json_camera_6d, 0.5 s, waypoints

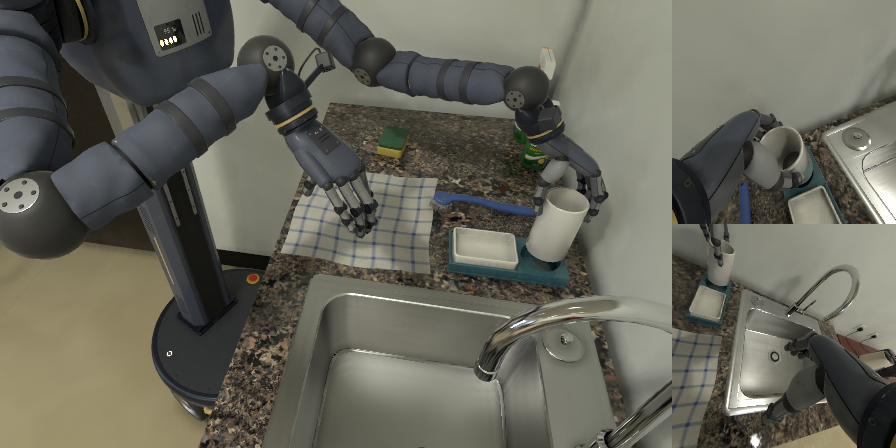R 3 -29 674, 0 72 70, 80 42 -43, 96, tips 15 -12 123, 21 106 124, 4 106 125, -13 107 122, -28 104 102. L 395 -22 779, -6 90 42, -98 -13 13, 64, tips 15 -8 124, 21 -86 125, 4 -88 125, -13 -82 122, -28 -84 109. Base. Camera 1589, 0 -72 -70
{"right": {"position": [0.003, -0.029, 0.674], "rotation": [0.597, -0.561, 0.573, 0.802, 0.417, -0.428], "gripper": 0.096, "thumb": [0.015, -0.012, 0.123], "index": [0.021, 0.106, 0.124], "middle": [0.004, 0.106, 0.125], "ring": [-0.013, 0.107, 0.122], "little": [-0.028, 0.104, 0.102]}, "left": {"position": [0.395, -0.022, 0.779], "rotation": [-0.172, 0.408, -0.897, -0.983, -0.125, 0.132], "gripper": 0.064, "thumb": [0.015, -0.008, 0.124], "index": [0.021, -0.086, 0.125], "middle": [0.004, -0.088, 0.125], "ring": [-0.013, -0.082, 0.122], "little": [-0.028, -0.084, 0.109]}, "base": [0.000, 0.000, 0.000]}

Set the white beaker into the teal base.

{"right": {"position": [0.003, -0.029, 0.674], "rotation": [0.597, -0.561, 0.573, 0.802, 0.417, -0.428], "gripper": 0.096, "thumb": [0.015, -0.012, 0.123], "index": [0.021, 0.106, 0.124], "middle": [0.004, 0.106, 0.125], "ring": [-0.013, 0.107, 0.122], "little": [-0.028, 0.104, 0.102]}, "left": {"position": [0.394, -0.015, 0.787], "rotation": [-0.177, 0.423, -0.889, -0.983, -0.116, 0.141], "gripper": 0.049, "thumb": [0.016, -0.026, 0.123], "index": [0.020, -0.077, 0.125], "middle": [0.004, -0.083, 0.125], "ring": [-0.013, -0.080, 0.122], "little": [-0.028, -0.084, 0.109]}, "base": [0.000, 0.000, 0.000]}
